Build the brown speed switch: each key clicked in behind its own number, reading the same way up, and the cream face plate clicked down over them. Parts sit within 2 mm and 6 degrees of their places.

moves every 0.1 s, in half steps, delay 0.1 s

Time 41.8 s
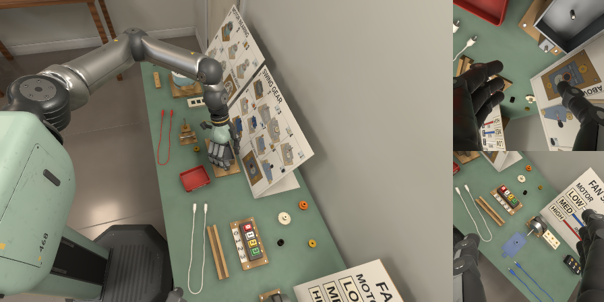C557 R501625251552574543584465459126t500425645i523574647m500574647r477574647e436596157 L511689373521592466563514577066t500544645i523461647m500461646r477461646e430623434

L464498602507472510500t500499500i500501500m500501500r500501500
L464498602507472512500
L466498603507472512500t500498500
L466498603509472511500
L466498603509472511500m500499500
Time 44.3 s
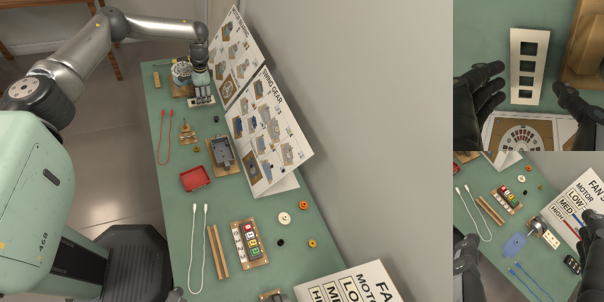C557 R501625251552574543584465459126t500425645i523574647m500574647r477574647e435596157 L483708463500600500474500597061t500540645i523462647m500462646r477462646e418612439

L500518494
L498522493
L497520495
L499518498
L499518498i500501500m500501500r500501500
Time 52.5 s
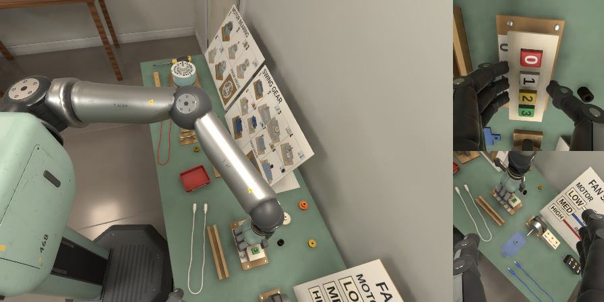C557 R501625251552574543584465459126t500425645i523574647m500574647r477574647e435595157 L533707302497600501596503526044t500531644i523469646m500469646r477469646e485604350

L498506501
L498514501
L498516501e501508490
L499516504
L497520503
L497524503t500466487i500521494
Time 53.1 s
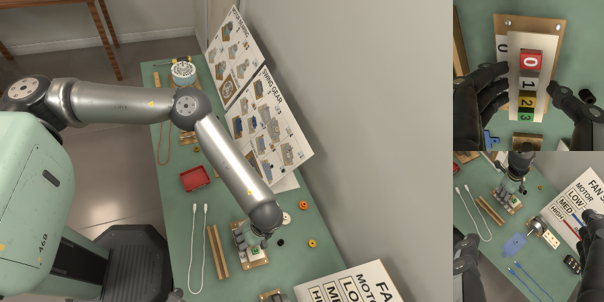C557 R500624251552574543584465459126t500425645i523574647m500574647r477574647e435595157 L533709302498600501596502526044t500531644i523469646m500469646r477469646e485605349

L497526503t500465486i500520495
L497522503
L497514503
L497506503
L497498503
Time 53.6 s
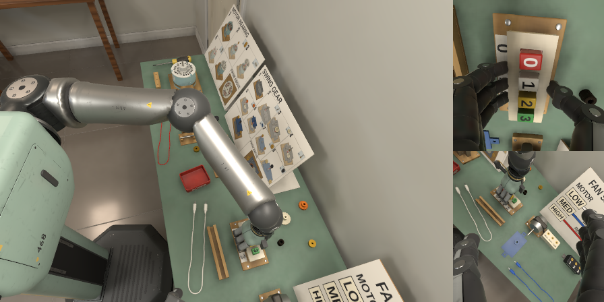C557 R500625251552574543584465459126t500425645i523574647m500574647r477574647e435595157 L533709302497600501596502526044t500531644i523469646m500469646r477469646e485605349

L497492503
L497490503
hold
hold
L497494503t500481495i500511498m500511498r500510498
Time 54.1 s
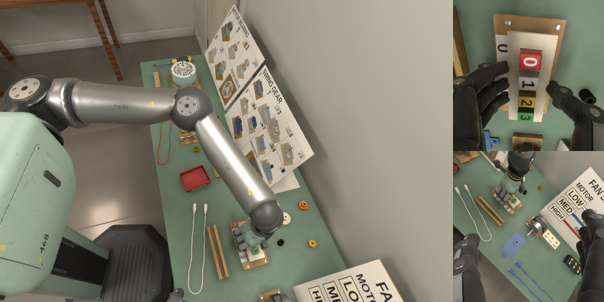C557 R501625250552574543584465459126t500425645i523574647m500574647r477574647e435595157 L533709302497600501596503526044t500531644i523469647m500469647r477469646e485605349

Lt500499500i500501500m500501500r500501500
L497496503t500501500i500499500m500499500r500499500
L497498503
L497498503t500500499i500499500m500499500r500499500
L498492501
L498476501t500503500i500497500m500497500r500497500
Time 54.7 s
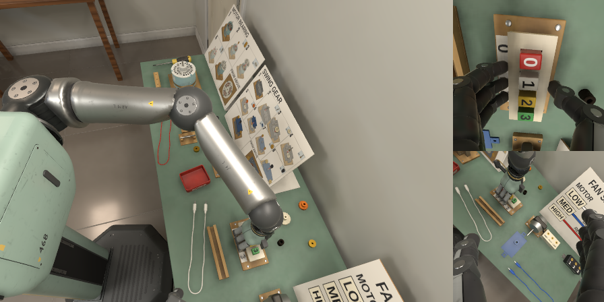C557 R501625251552574543584465459126t500425645i523574647m500574647r477574647e435595157 L533708302497600501596503526050t500534644i523466647m500466647r477467647e485604349

L495460503498500499500t500508500i500493499m500492499r500492499
L485450510492500498500t500511501i500490500m500490500r500490500
L474444517485500496500t500513501i500489500m500489500r500489500
L459442532476500491500t500513501i500489500m500489500r500489500
L446438541468500489500i500492500e463470656
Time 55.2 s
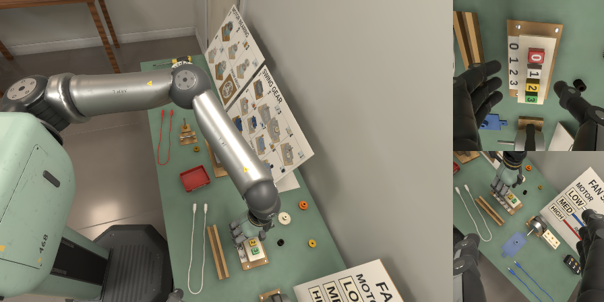C557 R501625250552574544584465459126t500425645i523574647m500574647r477574647e435595157 L529695306501600491597501526074t500546645i523455647m500454647r477454647e483596368

L441436545464500487500t500506500
L440436543462500487500
L441438543462500489500
L445440540464500489500
L455452533471500492500
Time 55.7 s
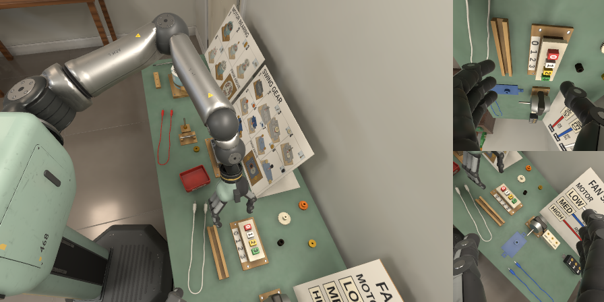C557 R501625251552574544584465459126t500425645i523574647m500574647r477574647e435596157 L514678317513590458596499527084t500552645i523450647m500450647r477450646e464595408

L468468524481500494500
L484484512490502497500
hold
hold
hold
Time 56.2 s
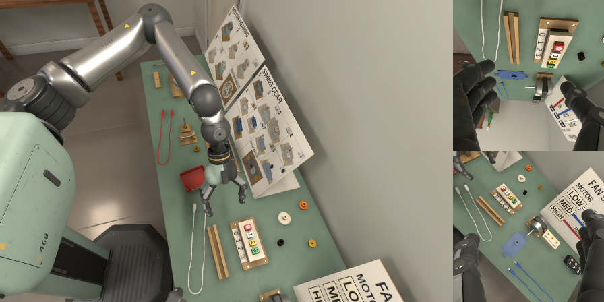C557 R501625251552574543584465459126t500425645i523574647m500574647r477574647e435596157 L510674320515585450597498526084t500552645i523450647m500450647r477450646e456597417

hold
L496498501
hold
hold
hold
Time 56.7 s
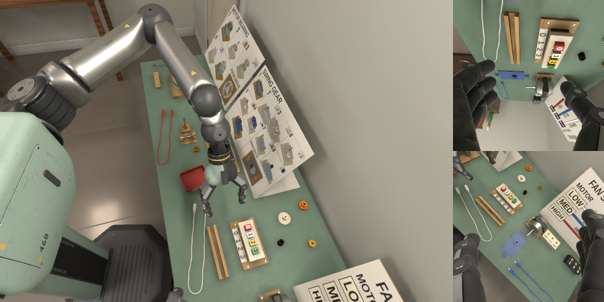C557 R501625251552574543584465459126t500425645i523574647m500574647r477574647e435596157 L510674320515585450597498526084t500552645i523450647m500450647r477450646e456597417

hold
hold
hold
hold
hold
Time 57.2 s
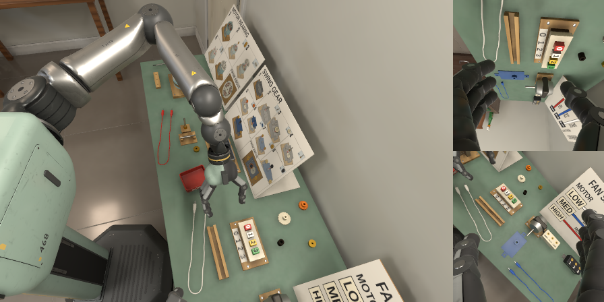C557 R501625251552574543584465459126t500425645i523574647m500574647r477574647e435596157 L510674320515585450597498526084t500552645i523450647m500450647r477450646e456597417

done
